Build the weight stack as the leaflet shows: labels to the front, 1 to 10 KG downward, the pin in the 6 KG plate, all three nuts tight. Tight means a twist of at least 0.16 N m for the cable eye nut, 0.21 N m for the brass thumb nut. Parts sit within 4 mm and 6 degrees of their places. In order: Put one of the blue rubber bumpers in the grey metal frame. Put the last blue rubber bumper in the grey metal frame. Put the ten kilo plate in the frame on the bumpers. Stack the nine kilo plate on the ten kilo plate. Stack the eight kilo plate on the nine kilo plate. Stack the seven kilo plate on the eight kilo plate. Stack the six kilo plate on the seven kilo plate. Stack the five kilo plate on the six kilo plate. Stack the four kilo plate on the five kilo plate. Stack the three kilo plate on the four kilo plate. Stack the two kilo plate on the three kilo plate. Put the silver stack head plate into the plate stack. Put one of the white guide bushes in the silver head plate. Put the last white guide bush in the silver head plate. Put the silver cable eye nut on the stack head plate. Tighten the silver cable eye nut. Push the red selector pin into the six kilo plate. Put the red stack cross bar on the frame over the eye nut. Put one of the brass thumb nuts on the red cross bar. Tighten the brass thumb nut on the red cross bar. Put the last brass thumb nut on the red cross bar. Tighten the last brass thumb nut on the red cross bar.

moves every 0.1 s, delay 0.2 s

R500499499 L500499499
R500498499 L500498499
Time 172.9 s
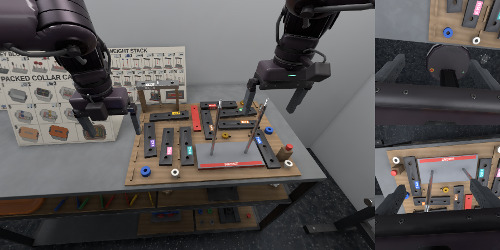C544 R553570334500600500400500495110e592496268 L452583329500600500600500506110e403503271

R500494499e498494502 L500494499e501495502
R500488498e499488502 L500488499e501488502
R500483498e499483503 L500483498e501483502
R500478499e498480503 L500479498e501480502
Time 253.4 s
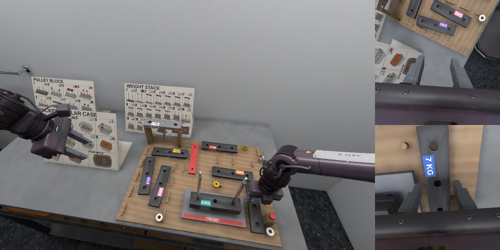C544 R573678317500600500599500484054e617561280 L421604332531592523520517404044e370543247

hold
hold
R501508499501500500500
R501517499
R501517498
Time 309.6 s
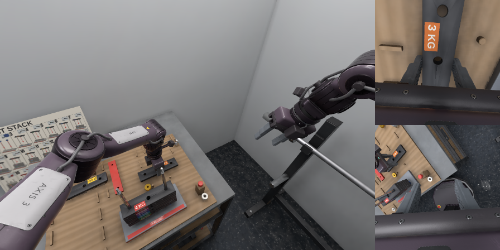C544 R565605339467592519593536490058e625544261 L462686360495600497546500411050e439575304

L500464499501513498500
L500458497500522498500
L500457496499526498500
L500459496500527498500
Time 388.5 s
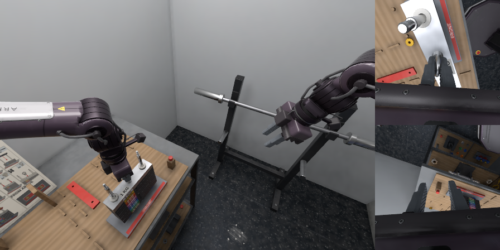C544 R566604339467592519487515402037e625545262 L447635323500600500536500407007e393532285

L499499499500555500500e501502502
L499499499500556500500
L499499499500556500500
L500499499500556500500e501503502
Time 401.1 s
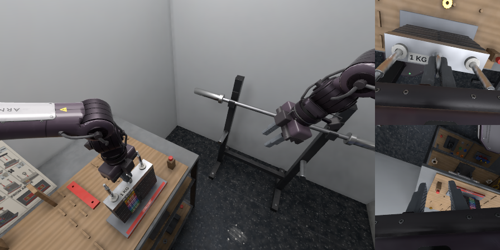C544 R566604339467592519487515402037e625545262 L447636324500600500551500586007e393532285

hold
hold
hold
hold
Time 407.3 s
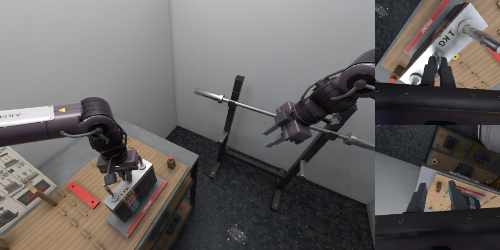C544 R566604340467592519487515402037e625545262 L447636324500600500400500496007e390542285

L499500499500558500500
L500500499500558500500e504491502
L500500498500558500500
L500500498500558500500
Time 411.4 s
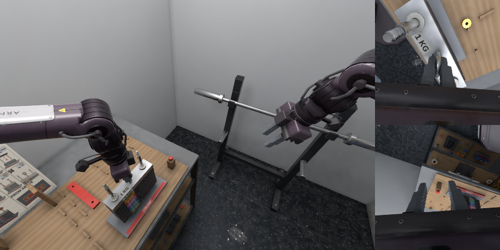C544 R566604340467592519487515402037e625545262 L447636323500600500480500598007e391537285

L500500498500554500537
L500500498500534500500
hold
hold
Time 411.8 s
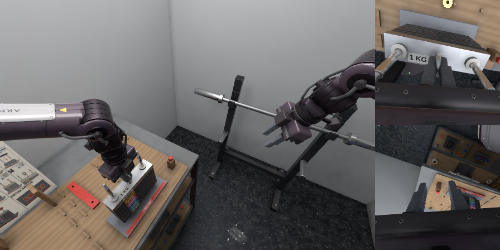C544 R566604339467592519487515402037e625545262 L447636323500600500548500588007e393533285

L499500498500500500500
hold
hold
hold
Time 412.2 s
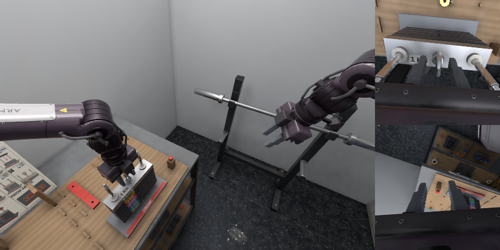C544 R566604339467592519487515402037e625545262 L447637323500600500552500585044e393533285

L500499499500496500500
L500499499500475500500e501502502
L499500499500453500500
L499500499501444500500
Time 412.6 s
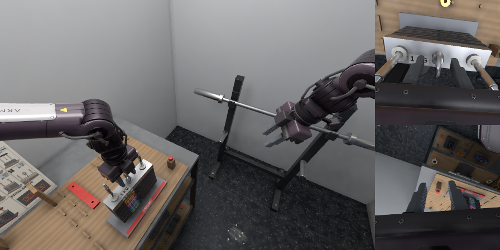C544 R566604340467592519487515402037e625545262 L447637323500600500537500593044e393534285

L499499499501442500500
L499499499500442500500e498508501
L499500499500442500500
L499500499500442500500
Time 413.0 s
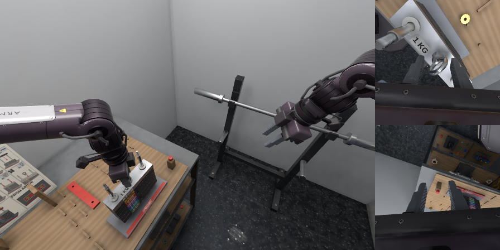C544 R566604340467592519487515402037e625545262 L447637323500600500452500588044e391538285

L500500499500442500500e498508501
L500499499500442500500
L499499499500446500460
L499500498500467500460e499502500
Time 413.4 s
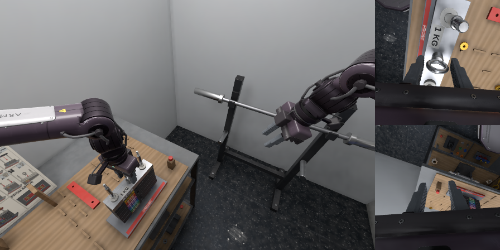C544 R566604340467592519487515402037e625545262 L447637323500600500401500517044e390542285

L500500498501489500460
L500499499
L499499499500501500464
hold
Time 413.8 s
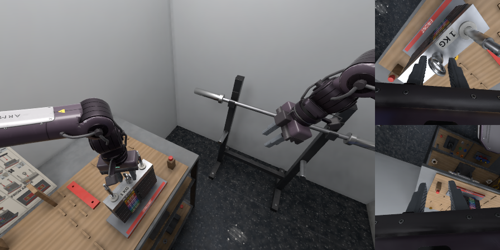C544 R566604339467592519487515402037e625545262 L447637323500600500401500487022e390542285

hold
hold
L499500499500504500500
L499500499500524500500
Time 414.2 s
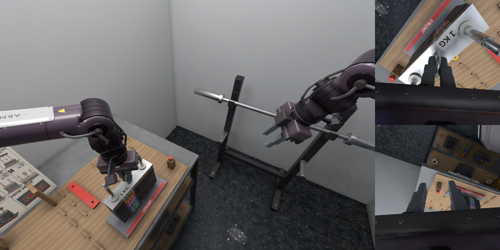C544 R566604340467592519487515402037e625545262 L447637323500600500401500488007e389542285

L499500499500541500500
L499500499500530500500
L499500499500511500500
hold
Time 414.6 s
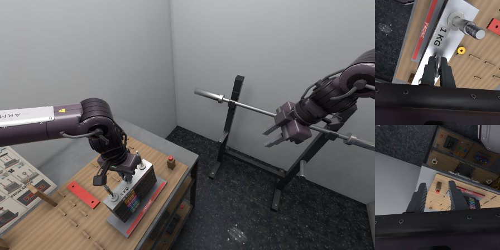C544 R566604340467592519487515402037e625545262 L447637323500600500404500529007e390541285

hold
L499500499500508500500
L500500499501516500500
L500500499501519500500
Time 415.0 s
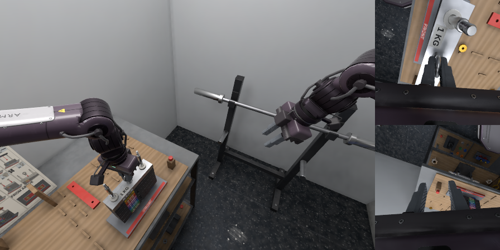C544 R566604340467592519487515402037e625545262 L447637323500600500406500535007e390541285

L499500500500518500500e503495502
L500500500500513500500
L500500499501509500500
L499500499500500500500
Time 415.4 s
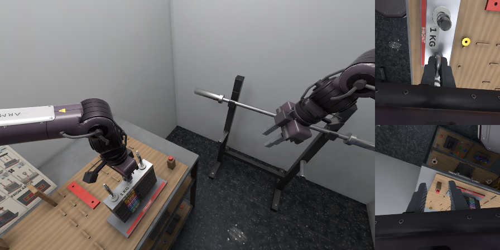C544 R566604340467592519487516402037e625545262 L447637324500600500416500555008e391540285

hold
hold
hold
hold
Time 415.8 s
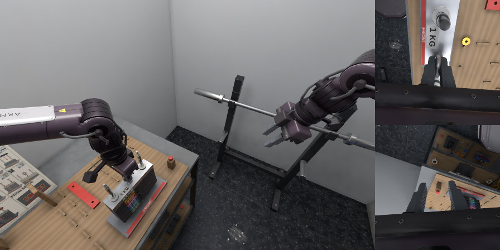C544 R566604340467592519487515402037e625545262 L447637324500600500416500554007e390540285

L499500500500504500500
L499500500501507500500
L500500500501507500500
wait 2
L499500499500500500500
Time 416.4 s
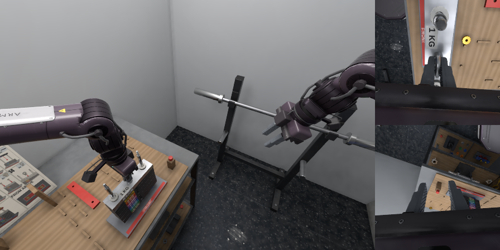C544 R566604340467592519487515402037e625545262 L447637324500600500418500557008e390540285

hold
hold
hold
L499500499500500500500
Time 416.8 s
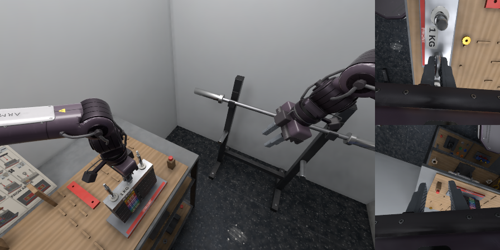C544 R566604340467592519487515402037e625545262 L447637324500600500417500556008e390540285

hold
hold
hold
L499500499500502500534
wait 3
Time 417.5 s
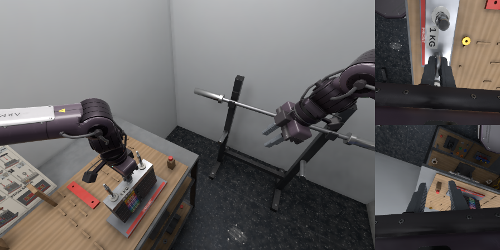C544 R566604340467592519487515402037e625545262 L447637324500600500416500555007e390540285

hold
hold
R497500499501498500500 L500496498500501500500
R490505501504492499500 L500487499501504500500
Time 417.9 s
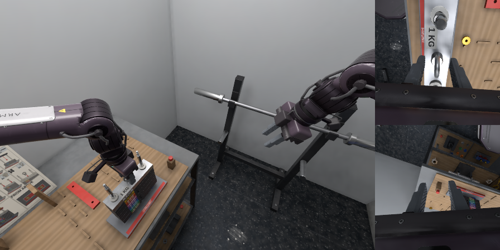C544 R566604339467592519487515402037e625545262 L447637323500600500417500556041e390540285

R482511504508486497500 L499476500501504500500
R476515506511482496500 L497465500500502500500e502476493
R471517507512478496500 L495460500500499499500e501471489
R471518507512477496500 L492467500500491497500e495479484
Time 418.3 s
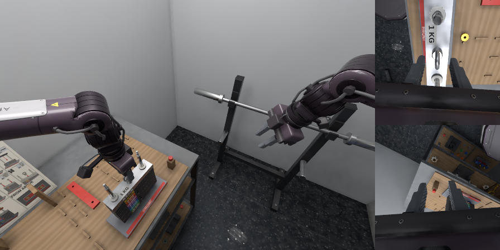C544 R559609342466591522506526404037e624545265 L447627324500600501420500560041e390534282

R470518507513477496500 L488478501500483494500e489491481
R470518507513477496500 L484486502500479492500e484502480
R470518508513477496500 L482489503500477491500
R470518508513477496500 L481490504500476491500
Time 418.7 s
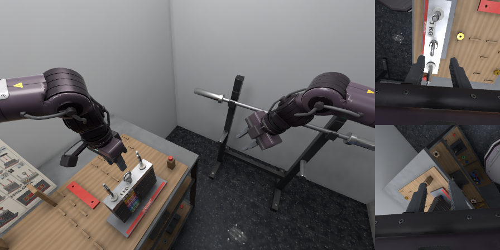C544 R546618346464589527541541419037e621545272 L442616325508600502409506540041e384529273

R471518507513477495500 L481490504501476492500
R472518507513477496500 L481490504501476492500
R472518507512477496500 L481490504500476492500
R471518507512477496500e480499524 L482490504500476492500
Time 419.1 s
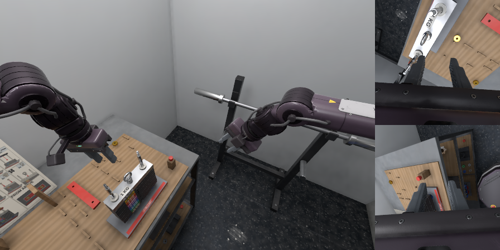C544 R533626350460587530569550448037e616546281 L434612327520598508402519504041e376535262

R471518507513477496500e481501522 L482490505501477492500
R472517508514478496500e479505522 L481490505501477492500
R472518507515479496500 L482490504501478492500
R472518507516479496500 L486492503501482493500
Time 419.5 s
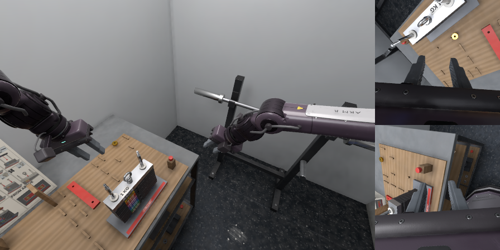C544 R520635354455584531585551486037e608547291 L426607330528595517410532469041e372540252

R472518508517480496500 L491494502500487496500
R472518508518481497500 L496497501500494498500
R472517508518481497500
R473517508518481496500
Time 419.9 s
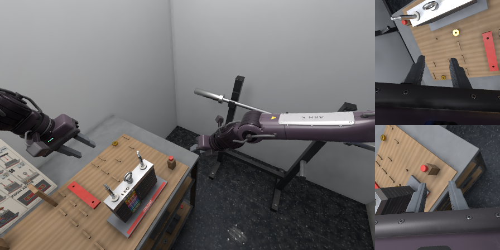C544 R507643358450578537586543526037e599551299 L421605332531592523421539452041e370544247

R472517508517480496500e478519513 L501499498e501499503
R472517507517480496500 Le501497502
R472517507518481497500
R472517507518481497500e477522508
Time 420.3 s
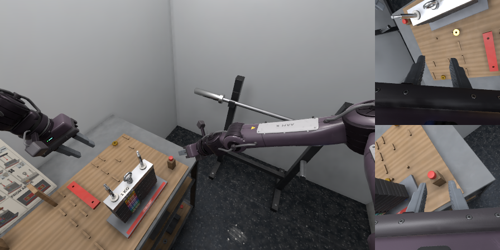C544 R494651362443572540575526561037e589558305 L421605332531592523421539452041e370543247

R474516506517482496500e476524507
R479513505514485497500
R486509503510489498500
R494504501
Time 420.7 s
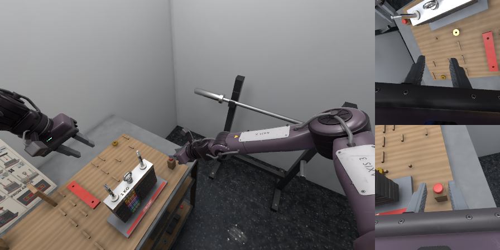C544 R482658366436565540556504583037e579566309 L421605332531592523421539452041e370543247

R499500499501499500500
hold
hold
hold
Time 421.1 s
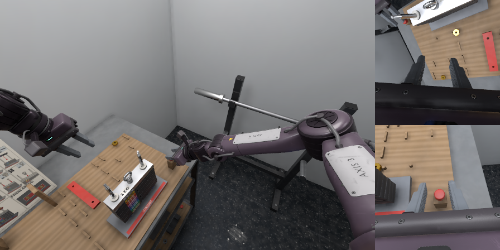C544 R480660366435564540552500585037e577567309 L421605332531592523421539452041e370543247

hold
R502500500 L502499499
L503499499
hold
hold
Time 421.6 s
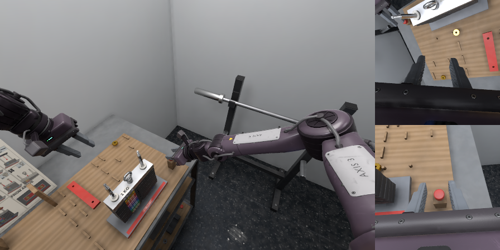C544 R480660367435564540552500585037e577567309 L421605332531592523421539452041e370543247

R501500499
R502507499
R502515499500499501500e496516498
R501515499e498519496
R501512499e497515497
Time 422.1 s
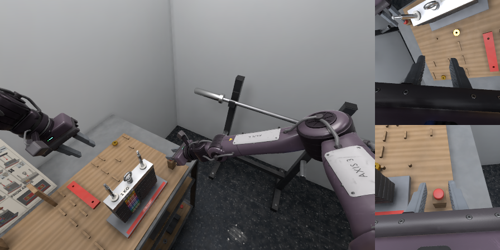C544 R481662367435564540552500585037e577570309 L421605332531592523421539452041e370543247

R502511499e494511499
R501510498e494509499
R501505499e496506499
hold
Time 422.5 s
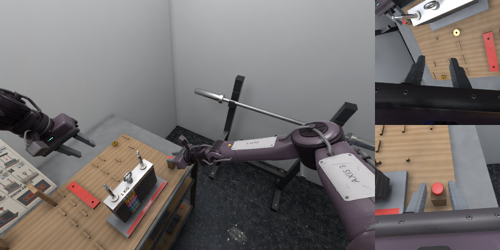C544 R481669367434564539552500586037e575575308 L421605332531592523421538452041e370543247

hold
R501499499501500500463
hold
R502499499500500500500
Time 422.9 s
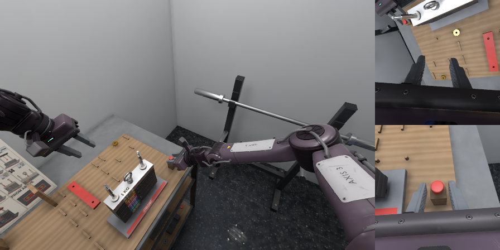C544 R481670367434564540552500586037e575576308 L421605332531592523421539452041e370543247

R501499499
R501499499
hold
hold
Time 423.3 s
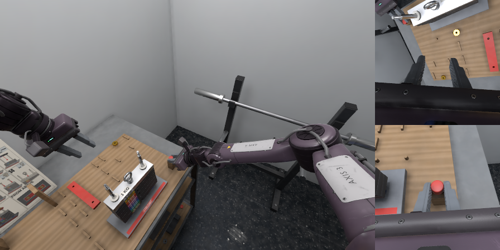C544 R481670367434564540552500586020e575576308 L421605332531592523421539452041e370543247

hold
R501488499
R501476499500501499500
R501468499
R501465499
R501463500
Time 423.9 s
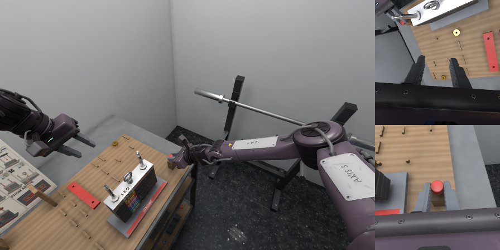C544 R481663366435564540552499585020e579570308 L421605332531592523421539452041e370543247

R500462498
R500462495
R500462492498501501500
R499468487492506503500e508482498
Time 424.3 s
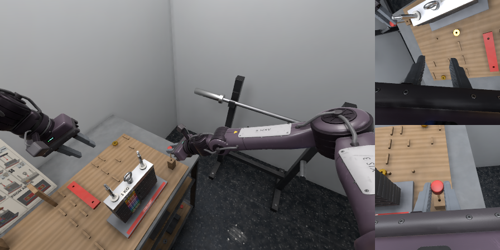C544 R481647366435564540552500585020e584560307 L421605332531592523421539452041e370543247

R499474482485513506500
R498479477482516508500
R498482475481516508500
R497483473481516508500
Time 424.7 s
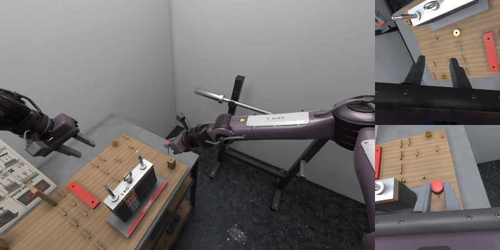C544 R480633360436566539563516576020e589555306 L421605332531592523421539452041e370543247

R497483472481516508500
R497483472481516508500
R497483472480516507500
R497484472480517507500
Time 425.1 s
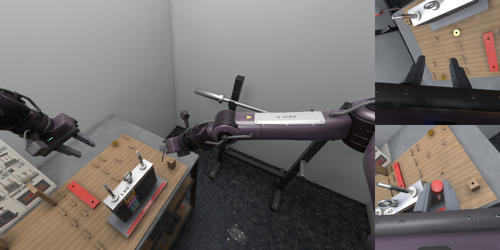C544 R478626348436569535575544549020e592555304 L421605332531592523421539452041e370543247

R498485473481517508500e503498499
R498488474481516508500
R497491476481516508500
R497494477481516508500
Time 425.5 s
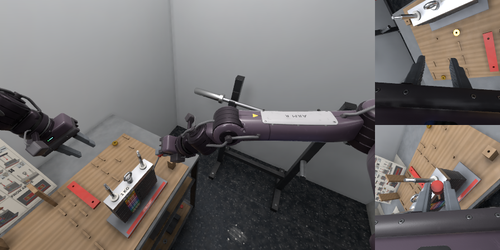C544 R476619336436571531576563513020e594555303 L421605332531592523421539452041e370543247

R498496478481517508500
R499500480480517508500
R498502481480516508500
R498505483481516507500
